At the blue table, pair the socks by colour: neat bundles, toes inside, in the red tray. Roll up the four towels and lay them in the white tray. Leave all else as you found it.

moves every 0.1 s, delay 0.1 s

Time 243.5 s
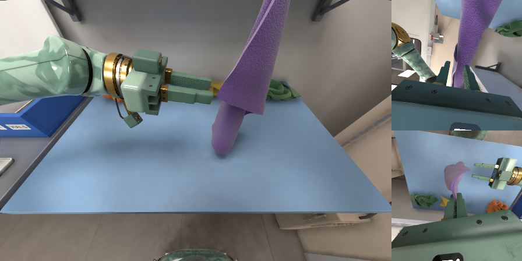C550 R526501315500600500406500466003e574482275 L510540303598517500500500600032e387535280 E500550

L521503499
L519503499
L511501499
L504500499
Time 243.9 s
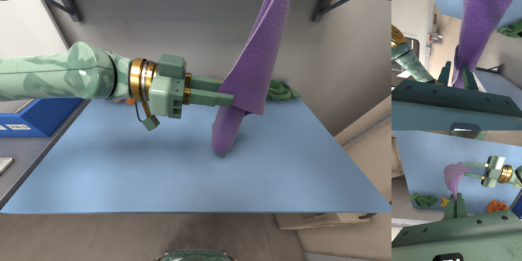C550 R526501315500600500406500466003e574482275 L519542302598518500500500600028e394531286 E500550

L500499499
hold
hold
hold
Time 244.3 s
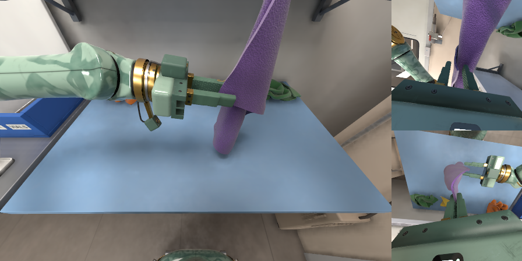C550 R526501315500600500406500466003e574482275 L519541302598518501499500600028e395530286 E500550

L500500499500500500472
hold
hold
L500499499
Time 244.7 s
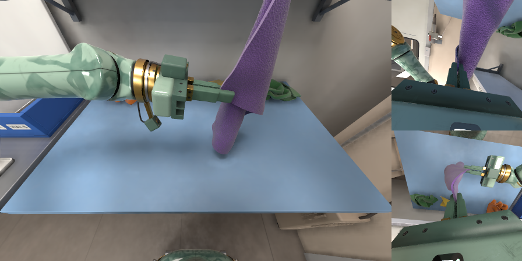C550 R526501315500600500406500466003e574482275 L519542302598517501499500600003e394530286 E500550

hold
hold
hold
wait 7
R501499499501506501500 L494497500501501503500
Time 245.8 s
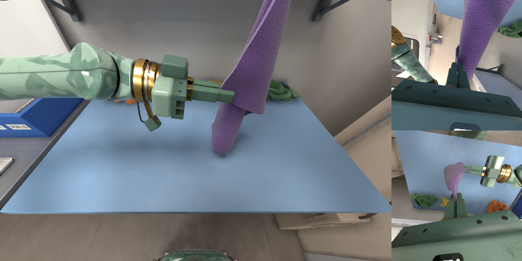C550 R526501315500600500406500466003e574482275 L519541302598518501499500600003e394530286 E500550

R501498498502511502500 L489494500503501506500
R502498497503513503500 L486492501503502508500
R502498496503513502500 L486492501503502508500
R502499497502513502500 L486492501503502508500
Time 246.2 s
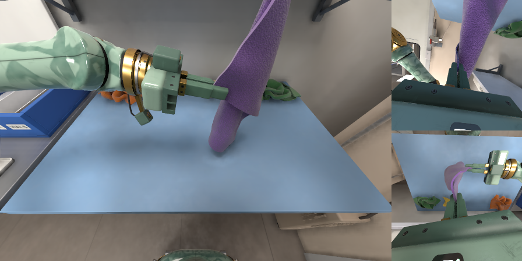C550 R526501314498600503403499478003e576483276 L515540303597524500501497600003e392527284 E500550

R501499497502513502500 L487492500503501508500
R502499497502513502500 L487492501503501508500
R502499497503514502500 L486492501504502508500
R502500498502514503500 L487492501504502508500
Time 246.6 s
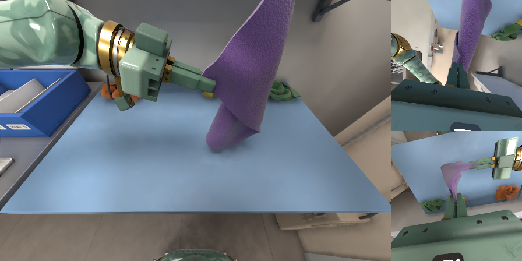C550 R527501313496600507400496496003e580485276 L509537304593536499503493600003e390522280 E500550

R501500498502513503500 L488492501504501508500
R501501497502513503500 L488491501503501508500
R500501496502513504500 L488490500503501508500
R500501497502513504500e507504501 L488490500504501508500
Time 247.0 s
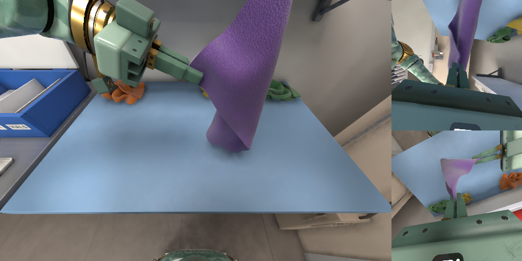C550 R527501313494599511402492516003e583487278 L503533304589546500506489599003e389518277 E500550

R500501498501513503500 L489490501504501508500
R500501497501514503500 L488491501504501508500
R500501497502514503500 L488490501504501508500
R500502498502513504500 L489490501504500508500e502484492
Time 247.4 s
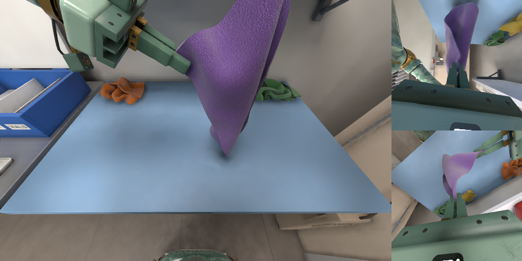C550 R527501311492598515407487535003e585489278 L498529305583556501509484598003e389513274 E500550

R499502498502513504500 L491489500504500508500
R499503497501513505500e506505502 L491489501504500508500
R498503497501513505500 L490489501504500508500
R498503497501513504500 L490489501504500508500
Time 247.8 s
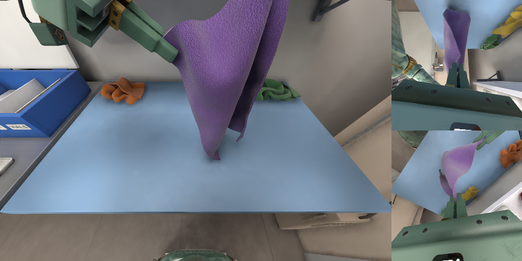C550 R527503311489597520417480552003e588491280 L494525306576565504511480597003e390507272 E500550

R498502497501513504500 L490489500504500508500
R498503497501513505500 L491489500504500508500
R499503498501513505500 L491489501504500508500
R498503498501513505500 L491488502504500508500
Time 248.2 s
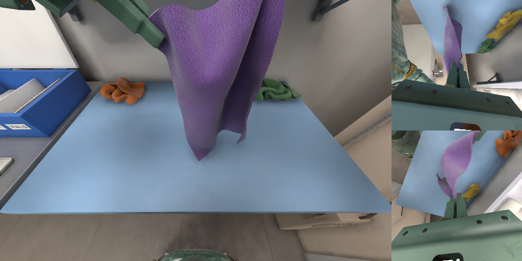C550 R526504310488596523428475565003e589494281 L490521306569572508513477596003e392502269 E500550

R496504497501513505500e503504502 L492488501504500508500
R495504497501513505500 L493488500505500508500
R495504497501513506500 L493488500505500507500
R495504498501513506500 L493488501505499508500e507492499
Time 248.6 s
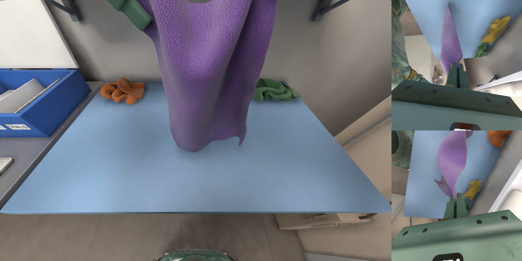C550 R525506309485595528446468578003e590496283 L486515307559580513517472595003e394497267 E500550

R496504498501513505500 L493488501504499508500e508493501
R496504498500513505500 L493488501504500508500e508492500
R496503497501512505500e501502501 L494488500504500507500e508491497
R497502498501507504500e502499498 L496492500503499504500e505494498
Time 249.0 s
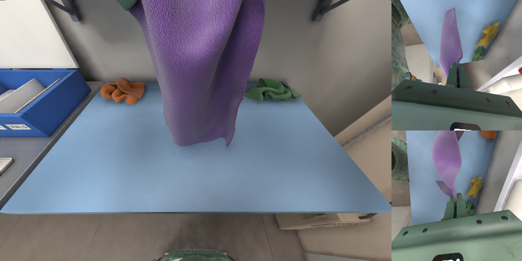C550 R523508309484593533464464586003e590499285 L483511308549585518520468593003e397493267 E500550

hold
hold
hold
R500499499500501500500
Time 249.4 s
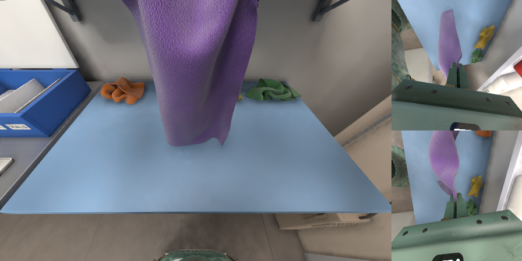C550 R522509308483592534471462588003e590499285 L482509308546586521520467592003e398492266 E500550

hold
hold
hold
hold
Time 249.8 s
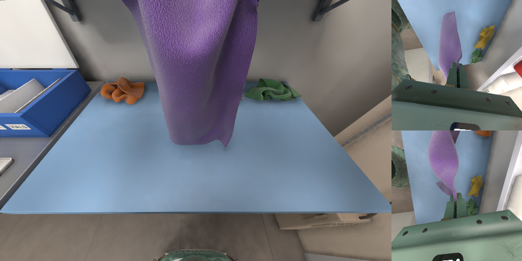C550 R522509308483592534472462588003e590498285 L482509308546586521520467592003e398492266 E500550

hold
hold
hold
hold
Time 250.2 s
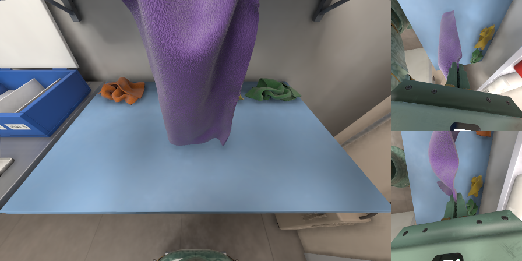C550 R522509308483592534472462588003e590498285 L482509308546586521520467592003e398492266 E500550

hold
hold
hold
hold
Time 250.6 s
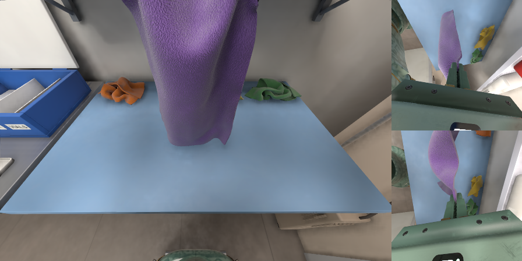C550 R522509308483592534472462588003e590498285 L482509308546586521520467592003e398492266 E500550

hold
hold
hold
hold
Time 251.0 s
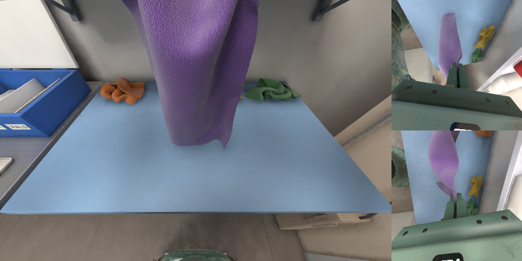C550 R522509308483592534472462588003e590498285 L482509308546586521520467592003e398492266 E500550

hold
hold
hold
hold
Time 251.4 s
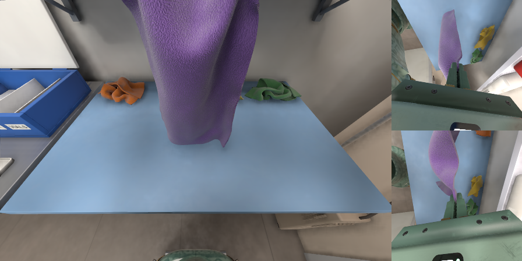C550 R522509308483592534472462588003e590498285 L482509308546586521520467592003e398492266 E500550

hold
hold
hold
hold
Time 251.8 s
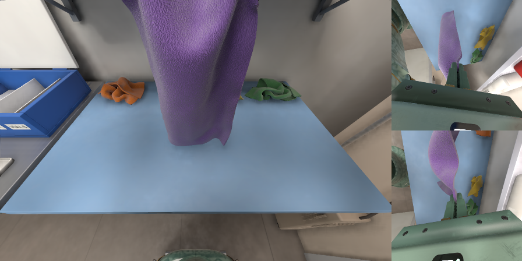C550 R522509308483592534472462588003e590498285 L482509308546586521520467592003e398492266 E500550

hold
R502501509 L499501509501501501500
R503502521 L497503521
R504502534 L497502534
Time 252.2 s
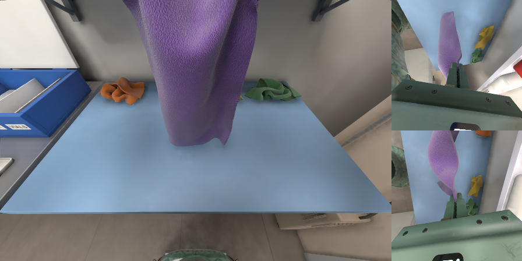C550 R522509310483592534472462588003e590499285 L481509309546586521520467592003e399492267 E500550

R504501542 L497500542
R503500546500501500500 L497499547
R503502544 L497502544
R502514520500500500500 L497515520499499500500
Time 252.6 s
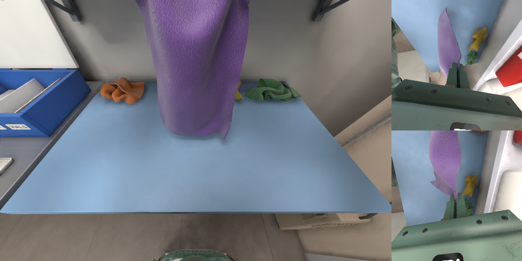C550 R524509326483593533472463589003e588500287 L480509326546587520521467592003e405494274 E500550

R501529492499500500500 L499529492497499500500
R500537476497500500500 L500538476496500500500
R500541473495499500500 L500541473495500500500
R500545474495499500500e514533509 L499545475494500500500e488509498
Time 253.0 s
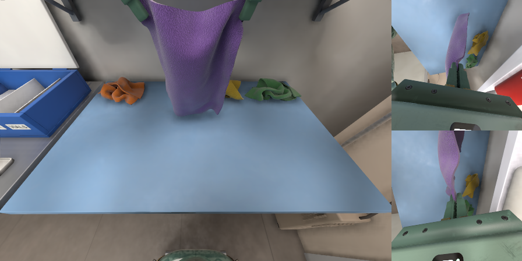C550 R524520328483593532472464589003e591507290 L479520327545587518520470593003e402499277 E500550

R501547475495499500500e512535509 L500546476494501500500e482517497
R501547475495499500500 L500546475494501499500
R500547475495499500500 L499547475494500500500
R500546475495499500500 L499546475494500500500
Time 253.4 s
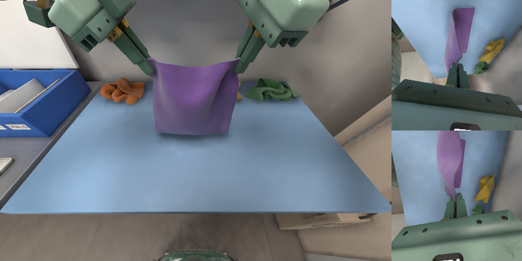C550 R524540317483595526470470591003e596521293 L479540317546588511521478595003e393506275 E500550

R500546475494500499500 L500546475494500500500
R500546475495500499500 L500546476494500500500
R500547475495499500500 L499546476494500500500
R500546474495499500500 L499545474494500500500
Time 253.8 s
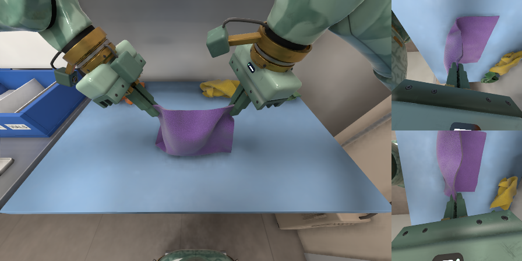C550 R524557308483596520470475592003e599535294 L480557308546589505520485597003e389514275 E500550

R500544474495499500500 L500544474494500500500
R500542473496499500500 L500543473494500500500
R500541472496499500500 L500541472495501500500
R500536472496500500500 L500535472496500500500e499508501
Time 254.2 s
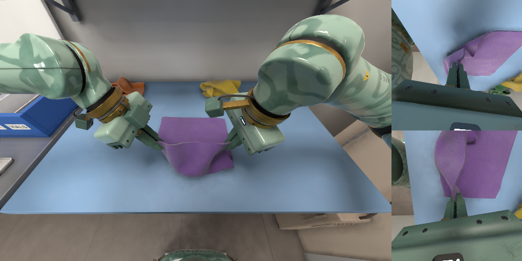C550 R524576297483598514468481593003e602549293 L480577297546589497520493598003e386523276 E500550

R500529473497500500500 L499529473496500500500e503494500
R501519479498499500500 L499519479e506487500
R500511486 L499511486498500501500e506487501
R500505493 L500504493499500501500e503491501
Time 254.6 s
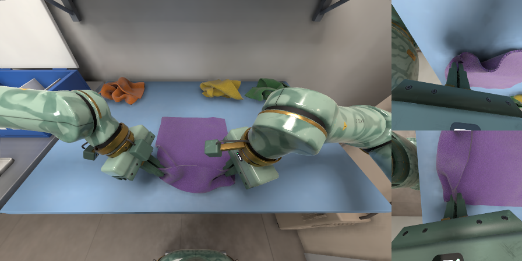C550 R524591285483598509468485593003e602558292 L480592285546588491521499598003e386523276 E500550

R500501497
L500500499
hold
hold
R501500502 L497500502
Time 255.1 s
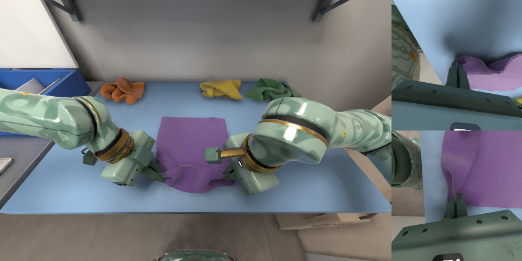C550 R525592283483598509467486593003e602559291 L480593283546588491521500598003e387521276 E500550

R501502505 L492501505
R501503508 L489502507
R501504509 L489502508
R501503506 L493502506
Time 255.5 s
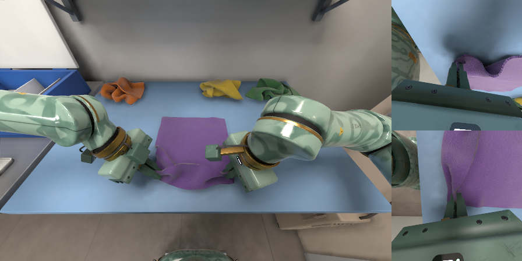C550 R525593285483598509467486593003e603560291 L477593285546588491521500598003e385522274 E500550

L497501503
hold
hold
hold
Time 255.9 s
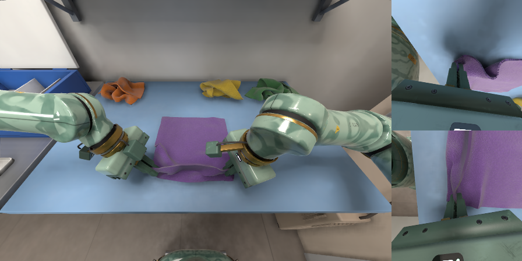C550 R525594287482598509467486593003e603560290 L475593287546588490521500598003e383523273 E500550

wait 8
R500500503 L500501503
R500501508 L500501508
R500501515 L500501516
R501501523 L500500524
R501500530 L500500530
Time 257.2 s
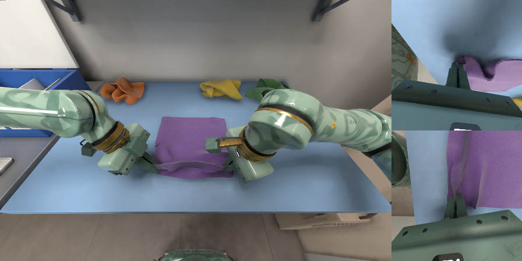C550 R525594290483598509467486593003e604559290 L475593290546588490521500598003e384523274 E500550

R500501534 L500501534
R500501534 L500501534
R500500532 L501501532
R500500526 L501500526
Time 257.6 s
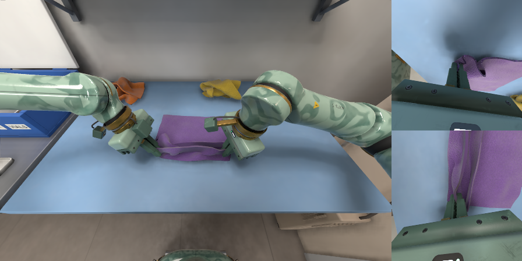C550 R525594303482598508467486594003e604558291 L475593303546588490521501598003e387525278 E500550

R500501519 L500501519
R500501511 L500501511
hold
hold
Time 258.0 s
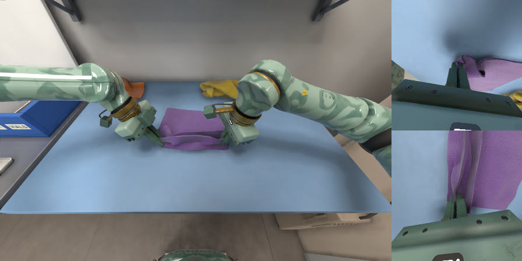C550 R525594312482598508467486593003e603557291 L475594311546588490521500598003e390526281 E500550

hold
L500500500500500500500
R500500500
R500495494 L500495495
R499488487 L501489487
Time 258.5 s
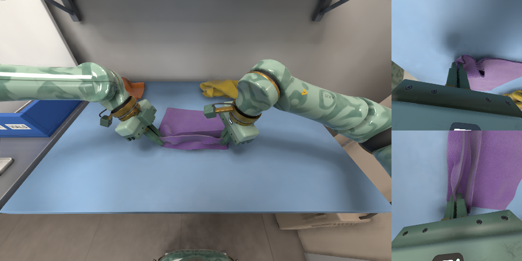C550 R525594312482598509467486593003e603557291 L475593311546588490521500598003e390526281 E500550

R499486473 L501487473
R499490460 L500491460
R500498454 L500499454
R500505454 L500505455
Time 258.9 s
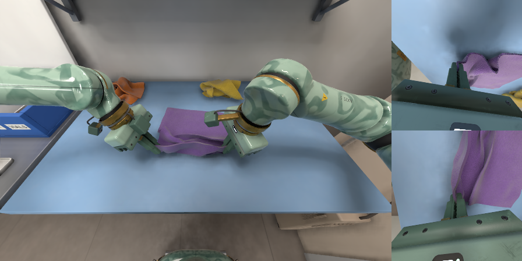C550 R525589299483598510468485593003e603555291 L475589299546588491520499598003e386523277 E500550

R500510462 L500509462
R500511471 L500510471
R500508483 L500508483
R500503493
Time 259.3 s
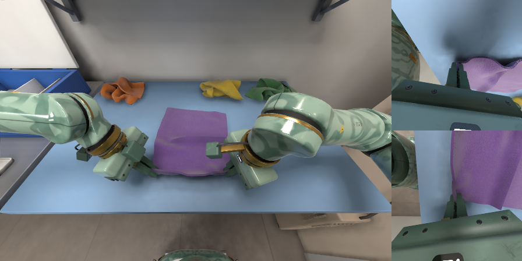C550 R525593285483598509468485593003e603559291 L475593284546588491521500598003e383523273 E500550

hold
hold
R500500499500500500510 L501499499500500500510
hold
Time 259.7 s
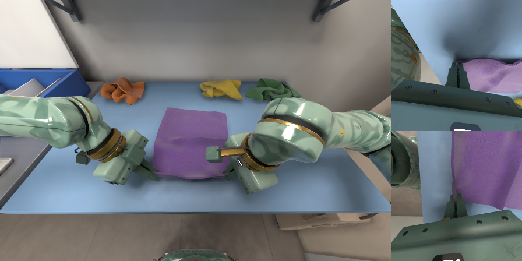C550 R525593284483598509467486593003e603560291 L475593284546588490521500598003e383524272 E500550

L500500500
R500499500
R500499500500500500511 L500500499500500500511
L500499499
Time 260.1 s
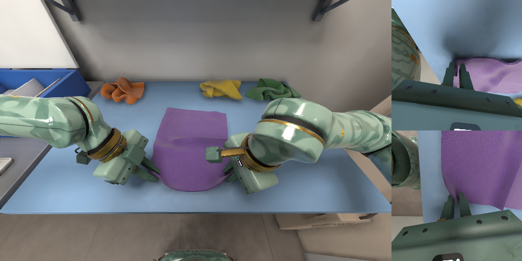C550 R525593284483598509467486593024e603560291 L475593284546588490521500598024e383524273 E500550

R500499500500500500506 L500498500500500500506
R502485503 L498485502
R503468506500500500505 L497470505500500500505
R504468514503498503500 L498470507500499498500
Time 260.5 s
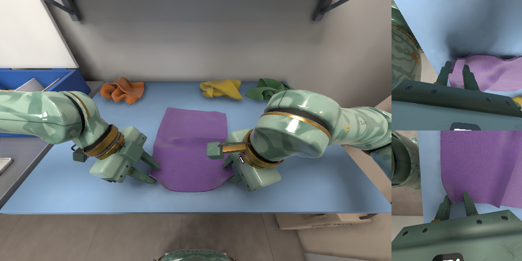C550 R525589285483598509467486593035e603558291 L475589284546588490521500598035e382523271 E500550

R503481522508496508504 L500480510500498496504
R503489527510495511500 L502487512499498495500
R503490528511495511504 L502489513499498494504
R503490527512495511500 L501489512499497494500
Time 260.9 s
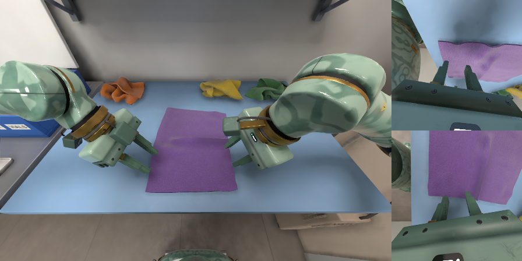C550 R527581294471594517465472589043e608555288 L475581289551586491518499598043e380521268 E500550

R503490527512495511506 L501489511499497494506
R504489525513495511500 L503492508500497493500
R504488523514495511505 L504496505500497491505
R504487521515495512500 L504499502499497490500
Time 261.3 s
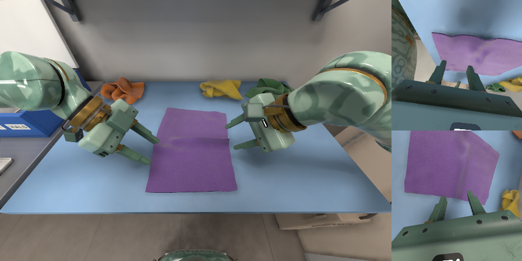C550 R528577306454584531464451580054e617559280 L475577293560580493514499599054e378523266 E500550

R504487520515495512505 L504499501499496490505
R505487520515495512500 L504499501499496490500
R505486520515496512506 L504500502499497490506
R504486518516497511500 L505503501499497489500
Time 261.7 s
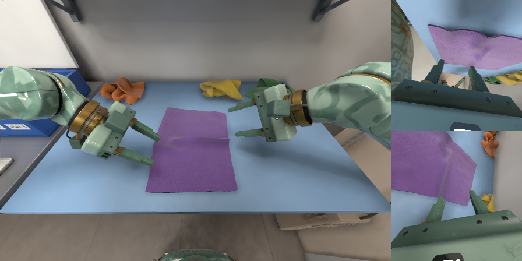C550 R529571315438566543469430564065e624565270 L477577294571570495508499600065e375529264 E500550

R504486515516497511505 L506507498499496488505
R505486513516497511500 L506509496499496487500
R506486512516498511505e509507477 L506510497500497487505
R506486512517498510500 L507510497499497487500
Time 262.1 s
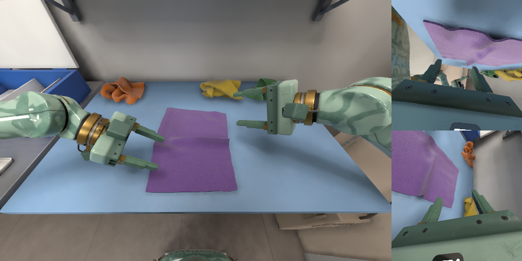C550 R531565321427545552479413545075e628569260 L480580294582557498503499600075e373536261 E500550

R505486512516498510500 L507510496499497488500
R504490508511498507500 L504506497499498492500
L501502499500499496500
R500499500501500501500
